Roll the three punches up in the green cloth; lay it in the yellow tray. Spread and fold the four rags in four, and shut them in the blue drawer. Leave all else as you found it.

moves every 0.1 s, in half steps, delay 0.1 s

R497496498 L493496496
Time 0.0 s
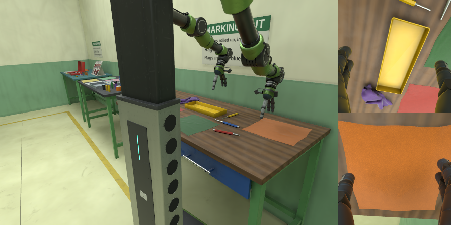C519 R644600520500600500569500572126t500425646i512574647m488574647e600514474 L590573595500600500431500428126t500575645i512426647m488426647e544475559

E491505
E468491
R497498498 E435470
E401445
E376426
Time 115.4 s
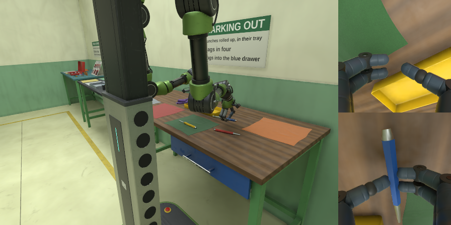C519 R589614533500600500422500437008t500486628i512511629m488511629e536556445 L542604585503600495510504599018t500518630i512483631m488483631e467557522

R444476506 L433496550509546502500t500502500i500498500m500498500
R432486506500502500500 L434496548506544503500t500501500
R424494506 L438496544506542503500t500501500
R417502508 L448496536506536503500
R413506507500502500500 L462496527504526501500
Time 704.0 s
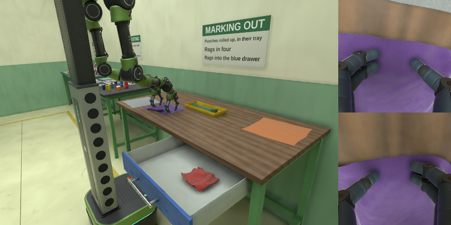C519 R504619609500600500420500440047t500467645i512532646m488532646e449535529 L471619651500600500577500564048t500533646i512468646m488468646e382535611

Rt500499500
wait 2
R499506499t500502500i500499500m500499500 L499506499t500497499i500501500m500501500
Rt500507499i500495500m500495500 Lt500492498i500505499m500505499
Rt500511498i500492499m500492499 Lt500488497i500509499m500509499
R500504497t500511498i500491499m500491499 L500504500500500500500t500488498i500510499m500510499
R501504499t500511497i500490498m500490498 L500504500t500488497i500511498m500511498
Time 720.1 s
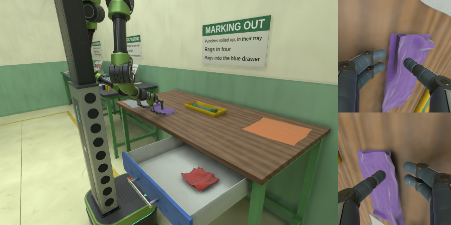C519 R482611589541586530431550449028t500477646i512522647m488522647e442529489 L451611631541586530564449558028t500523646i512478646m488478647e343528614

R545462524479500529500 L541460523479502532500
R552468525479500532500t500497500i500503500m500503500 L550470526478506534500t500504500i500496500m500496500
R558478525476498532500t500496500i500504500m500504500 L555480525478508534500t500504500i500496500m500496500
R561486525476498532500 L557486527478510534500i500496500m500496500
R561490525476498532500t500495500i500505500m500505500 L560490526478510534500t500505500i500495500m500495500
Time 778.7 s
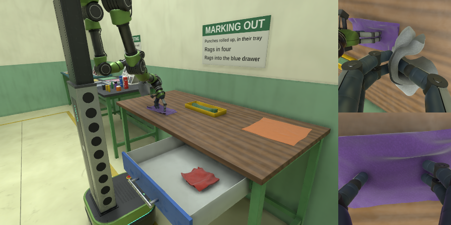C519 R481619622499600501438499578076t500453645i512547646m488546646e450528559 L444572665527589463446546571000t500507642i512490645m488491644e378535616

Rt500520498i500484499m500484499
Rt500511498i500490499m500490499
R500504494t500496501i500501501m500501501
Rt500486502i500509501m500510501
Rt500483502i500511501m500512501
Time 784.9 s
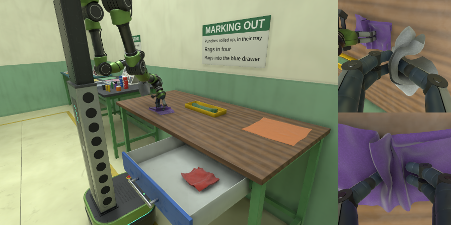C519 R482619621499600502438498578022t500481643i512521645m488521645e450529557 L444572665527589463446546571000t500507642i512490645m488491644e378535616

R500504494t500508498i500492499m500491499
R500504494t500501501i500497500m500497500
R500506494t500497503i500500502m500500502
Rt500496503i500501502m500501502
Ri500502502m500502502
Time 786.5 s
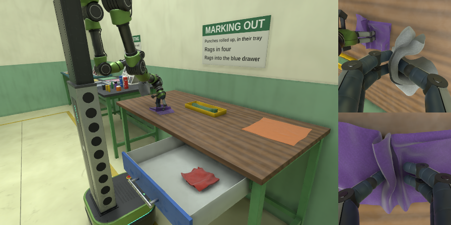C519 R482619621499600502438498578029t500476645i512523646m488523646e450529557 L444572665527589463446546571000t500507642i512490645m488491644e378535616

R498506493t500505499i500495499m500495499
Rt500511497i500491498m500491498
Rt500514496i500488497m500488497
R500506494t500514495i500488497m500488497
Rt500509497
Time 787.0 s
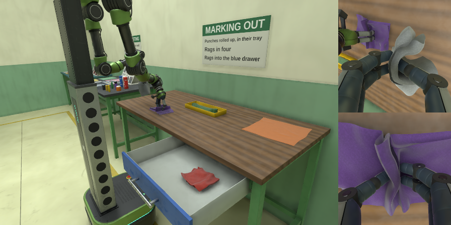C519 R482620620499600502438498578007t500489641i512513644m488513644e450529557 L444572665527589463446546571000t500507642i512490645m488491644e378535616

R500504494t500503500i500496500m500496500
R498504496t500499502i500499501m500499501
R498506496t500497502i500501501m500501501
Rt500497502i500501501m500501501
Rt500497502i500502502m500502502
Rt500497502i500503502m500503502
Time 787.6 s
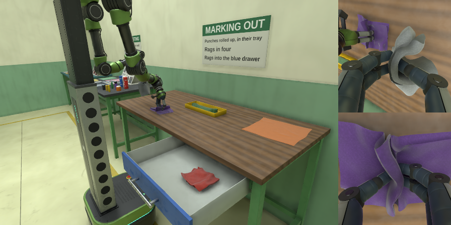C519 R482619620499600502438498578006t500488643i512511645m488511645e450529557 L444572665527589463446546571000t500507642i512490645m488491644e378535616

R500508494t500496502
R500508494t500495502i500504502m500504502
Rt500496502
R500506494t500496502i500504502m500504502
R501506493t500498501i500502501m500502501
Rt500502500i500499500m500499500
Rt500506498i500496499m500495499
Rt500506498i500495499
Rt500510495i500491497m500491497
Rt500511495i500491497m500491497
Rt500515493i500488495m500488495
R499506492t500515493i500487495m500487495
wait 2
R501506493t500515492
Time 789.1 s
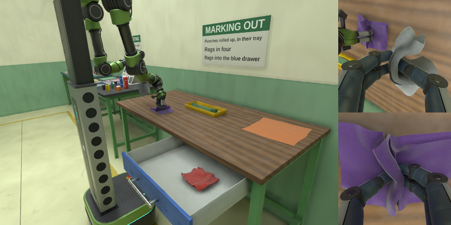C519 R483620620499600502438498578002t500490643i512510644m488510645e450529556 L444572665527589463446546571000t500507642i512490645m488491644e378535616

R501508493
hold
hold
R501506493
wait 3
R498500496
R500498494
R500494494
R500486494
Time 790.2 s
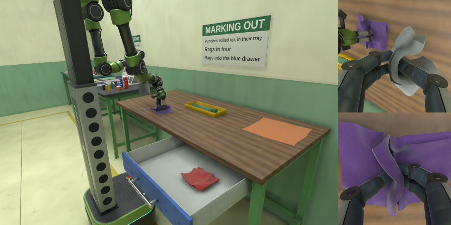C519 R483619619499600502438498578002t500490643i512509645m488510645e450529556 L445572665527589463446546571000t500507642i512490645m488491644e378535616

R498478496502500501500
R498472496503500503500
R498468496506500502500
R500466497507500504500
R500470497
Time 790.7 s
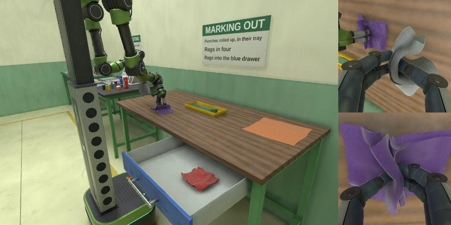C519 R483614619497600504438495578002t500490643i512509645m488509645e449530552 L444572665527589463446546571000t500507642i512490645m488491644e378535615

R500476497505500504500
R500484497
hold
R498496499
R498498499
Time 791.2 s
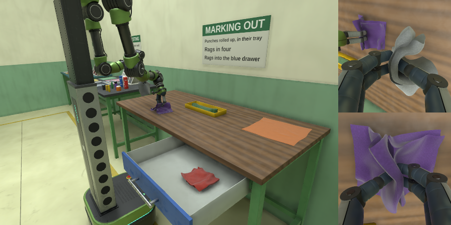C519 R483611619495600506438493578002t500490643i512509645m488509645e449531550 L444572665527589463446546571000t500507642i512490645m488491644e378535615

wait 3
R500492497
R500484497502500501500
R500472497503500503500
R500460497
R500452497506500502500
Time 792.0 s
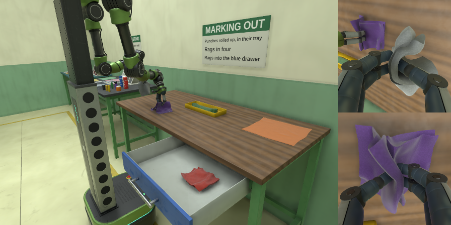C519 R483608619494600507438491578002t500490643i512509645m488509645e449531549 L444572665527589463446546571000t500507642i512490645m488491644e378535615

R500448497506500502500
R501446493507500504500
R502446489508500507500
R505444483511500509500t500516493
R507442480513500509500
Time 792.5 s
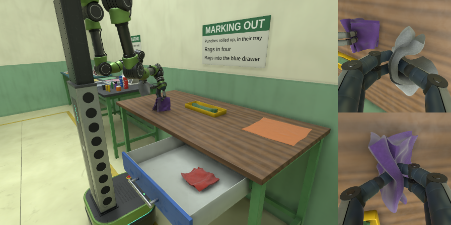C519 R483597618491599512439485578002t500490643i512509645m488510645e448533544 L444572665527589463446546571000t500507642i512490645m488491644e378535615

R512442474515500510500m500487494
R516440469516500512500t500516492i500487494m500486494
R523438462519500514500
R530434454522500517500
R538434448524500518500
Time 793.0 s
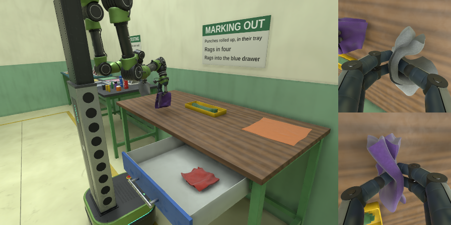C519 R487585612482596523441471575002t500491643i512510645m488510645e447534536 L444572665527589463446546571000t500507642i512490645m488491644e378535615

R539434446524500518500i500486494
R534444452519500514500
R526456464515502510500
R515472476510500506500
R508486488
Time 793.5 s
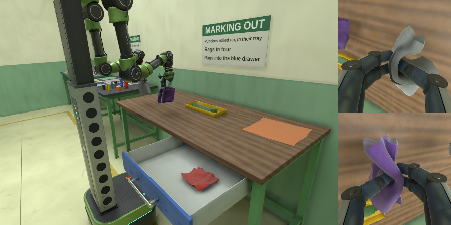C519 R493575605473590536445456570001t500491643i512510645m488510645e446535531 L445572665527589463446546571000t500507642i512490645m488491644e378535615

R501494496502500501500
hold
hold
hold
hold
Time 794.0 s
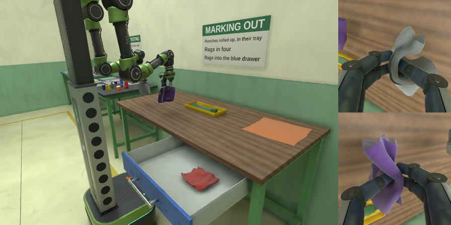C519 R494574604473589536445455570001t500491643i512510645m488510645e446535531 L445572665527589463446546571000t500507642i512490645m488491644e378535616

hold
hold
hold
hold
hold
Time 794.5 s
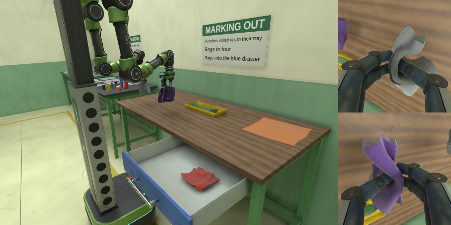C519 R494574604473589536445455570001t500491643i512510645m488510645e446535531 L445572665527589463446546571000t500507642i512490645m488491644e378535615

hold
hold
hold
B497499500
B489497500
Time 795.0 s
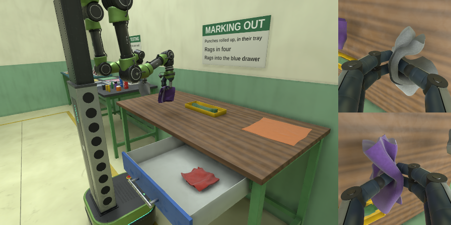C519 R494574604473589536445455570001t500491643i512510645m488510645e446535531 L444572665527589463446546571000t500507642i512490645m488491644e377535615

R497498497 B478495500
B467492500
B457490500
B448487500
B442486500
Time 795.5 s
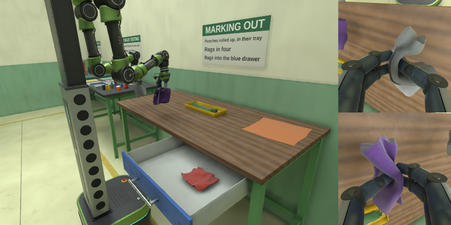C519 R481574589473589536445455570001t500491643i512510645m488510645e433535515 L432572650527589463446546571000t500507642i512490645m488491644e364535600

B438485500
B436485500
B435484500
B437484500
B440485500
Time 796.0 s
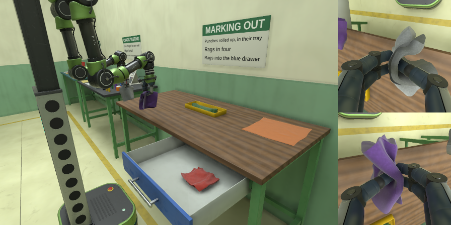C519 R458574562473589536445455570001t500491643i512510645m488510645e411535489 L409572623527589463446546571000t500507642i512490645m488491644e342535573

B445487500
B451488501
B460490501
B470493500
B481496499
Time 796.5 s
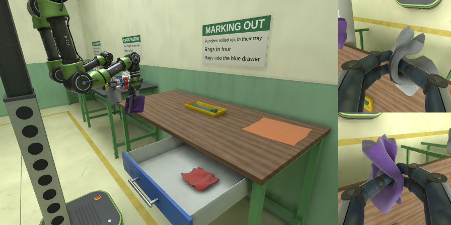C519 R442574542473589536445455570001t500491643i512510645m488510645e395535470 L393571603527589464446546571000t500507642i512490645m488491644e326535554

B491498500
B498495500
B500488500
B499478500
B497469500
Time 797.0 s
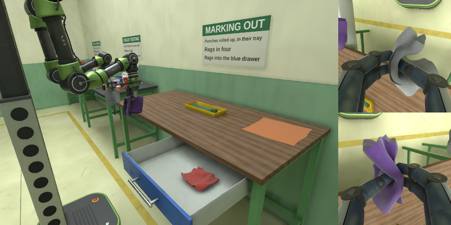C519 R443574539473589535445455570001t500491643i512510645m488510645e396535464 L394572600527589463446546570000t500507642i512490645m488491644e328535549

B496460500
B495453500
B495446500
B494441499
B494438499
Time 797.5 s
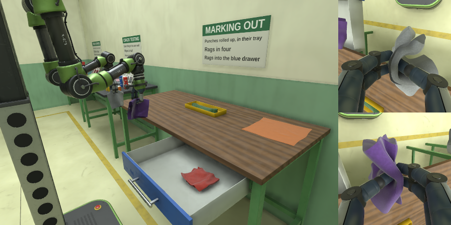C519 R457574515473589536445455570001t500491643i512510645m488510645e409535442 L408572575527589463446546571000t500507642i512490645m488491644e341535526

B494435500
B495434500
B494433500
B494435499
B494437499
